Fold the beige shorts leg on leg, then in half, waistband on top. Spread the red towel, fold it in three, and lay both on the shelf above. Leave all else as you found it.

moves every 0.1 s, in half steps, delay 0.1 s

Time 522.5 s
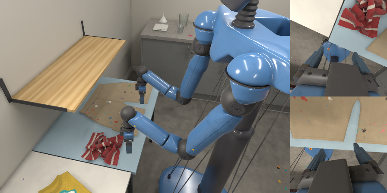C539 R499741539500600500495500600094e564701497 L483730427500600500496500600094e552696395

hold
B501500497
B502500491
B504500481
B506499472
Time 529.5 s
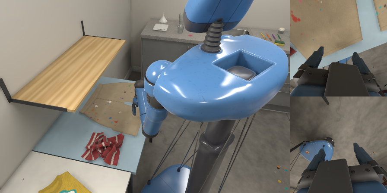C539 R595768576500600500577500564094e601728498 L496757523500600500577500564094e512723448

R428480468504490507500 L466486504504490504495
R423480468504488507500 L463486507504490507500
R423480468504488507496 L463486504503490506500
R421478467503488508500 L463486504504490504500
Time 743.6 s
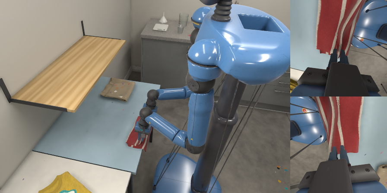C539 R508763506488599503403488522013e592705527 L497763464488599503597512478013e565706410

R472502501499500499500 L464502512
R479504502 L472504509500500497500
R484514502 L479516505
R490526502 L483526503
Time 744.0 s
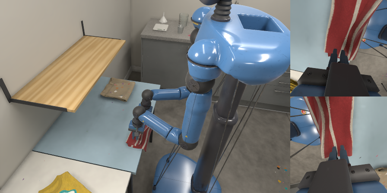C539 R502764506490599502403490522013e585706524 L489764466490600502597510478013e558706416

R496530502 L490530502
R497526500 L496526502
R499514501 L500514500
R500504500 L500504500
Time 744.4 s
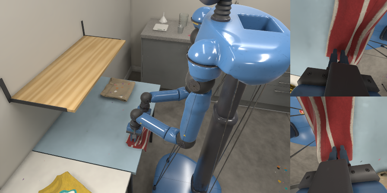C539 R500770506490599502403489522013e584706524 L486770467491600502597510478013e556706418

hold
hold
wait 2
R503500500 L504500498
R508500500 L510498498
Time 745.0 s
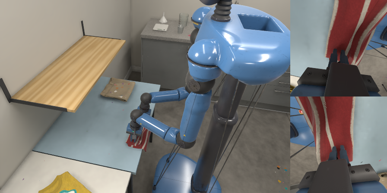C539 R500770506489599502403489522013e584706524 L486770467490600502597510478013e556706418

R514498497 L514498497
R518498495 L518500495
R520500497501500499500 L521500495
R518500495 L520500497
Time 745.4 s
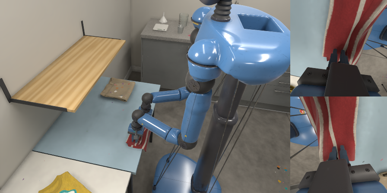C539 R503770506490599502403489522013e586706525 L489770466490600502597510478013e558706416

R518500495 L520500497
R517500497 L518498495
R517500497 L520498494
R518500495 L520500497
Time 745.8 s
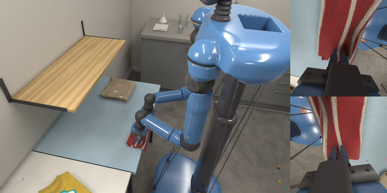C539 R507770505490599503403490522013e589706526 L493770465490599502597510478013e561706414

R518500495 L520500497
R518500495 L521500495
R518498495 L521500495
R517498497 L518500495
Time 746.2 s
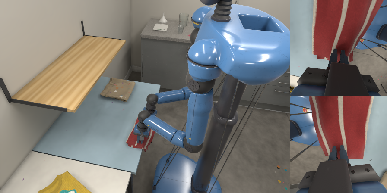C539 R511770504490599503403490522013e592705527 L498770464490599502597510478013e564706411

R514500497 L514500497
R510500498 L510500498
R506500500
L503498500
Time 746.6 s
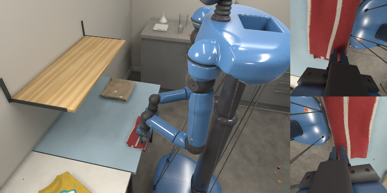C539 R514770503490599503403490522013e595705528 L501770463490599502597510478013e566705409

hold
L500500500
hold
hold
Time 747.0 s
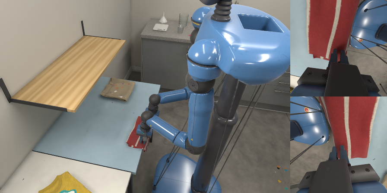C539 R514770503490599503403490522013e595705528 L501770463490600502597510478013e566705409

hold
hold
hold
hold
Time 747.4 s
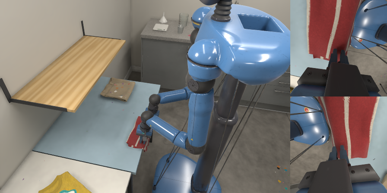C539 R514770503490599503403490522013e595705528 L501770463490600502597510478013e566705409

hold
hold
R500498500499500501506 L501498499499500501506
R503490500500500506500 L504490498500500506500
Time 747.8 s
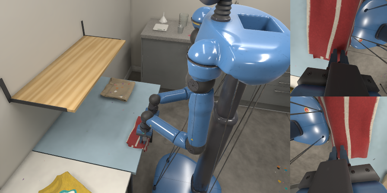C539 R514770503490599503403490522013e595705528 L501770463490600502597510478013e566705409

R506478500503500508519 L507478496503500508519
R507466501503500514500 L511466494505500513500
R507458504503500517527 L513458493505500518523
R507456504505500521500 L511456494505500524500
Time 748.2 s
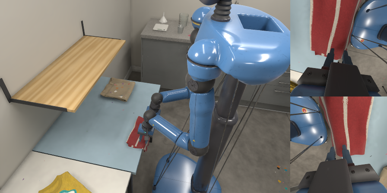C539 R515766504483599504404483522032e599704531 L503766463484599504596516478032e570704405

R503456506506500525513 L510458493505500527513
R500458506506500528500 L508458494505500527500
R500460506505500527507 L505458494506500525507
R502466504505500521500 L504466496505500521500
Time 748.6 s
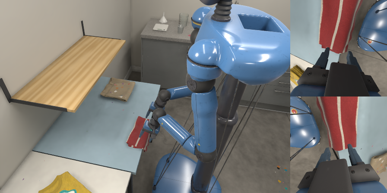C539 R516756505465593508409464520058e607701537 L505756461465593507591535479058e575701394

R500476503503500514500 L503478497503500514500
R499488501502500507500 L500488500502500507500
hold
hold
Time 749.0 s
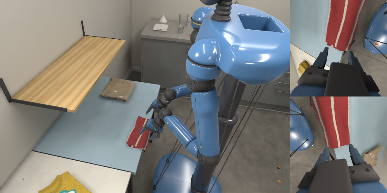C539 R516750505455589510414454519065e610699542 L506750460455589510586546481065e576699387

hold
R500500500
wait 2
R503502500
hold
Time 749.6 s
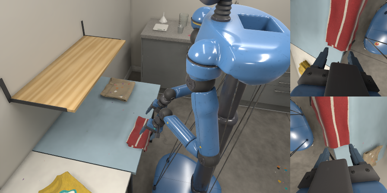C539 R516750505455589510414454519065e610699542 L506750460455589510586546481065e576699387

hold
hold
B496500500
B487500500
B475500500
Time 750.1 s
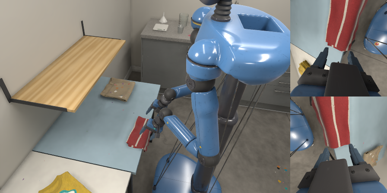C539 R516751505455589510413454519065e610699542 L506751460455589510587546481065e576699387

B462499500
R510494498500500503500 L510496498500500503500 B451499500
L510496498 B444499500
B440500499
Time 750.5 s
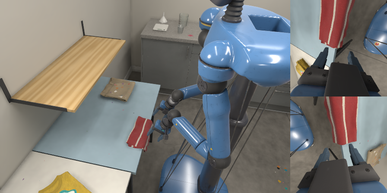C539 R531751502455589510413454519065e626699539 L521751457455589510587546481065e591699384

B439499499
B442499500
B447499500
B453500500
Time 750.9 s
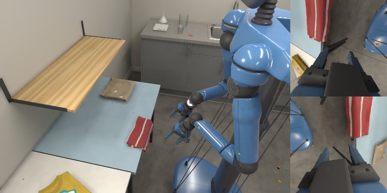C539 R559750497454588510414453520065e652699534 L548750452454588510586547480065e618699379

B463500500
B475500500
B488499500
hold
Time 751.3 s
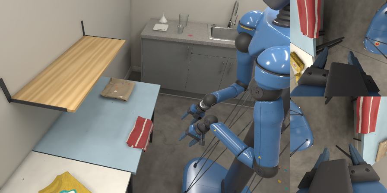C539 R576750493454588510414453520065e669699531 L566750448454588510586547480065e635699375

hold
hold
R500500500
hold
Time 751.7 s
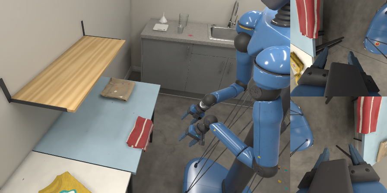C539 R575751494455588510414453520065e670699531 L564751449455589510586547480065e635699375

hold
hold
hold
hold
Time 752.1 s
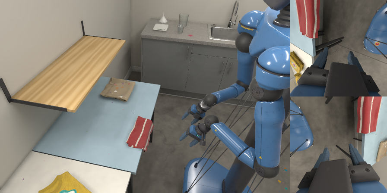C539 R576750493454588510414453520065e670699530 L566750448454588510586547480065e635699375

hold
R501502499 L501502499
R501512499e500514500 L501512499e500514500
R500526500e500530500 L500528500e500530500
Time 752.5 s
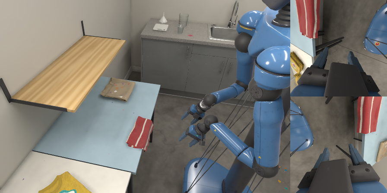C539 R575751494454588510414453520065e670699530 L565751448454588510586547480065e635699375

R499540501e500540500 L500540500e500540500
R499548501e500540500 L499548501e500542500
R500550500e500540500 L500550500e500540500
R501544499e500540500 L500542500e500540500
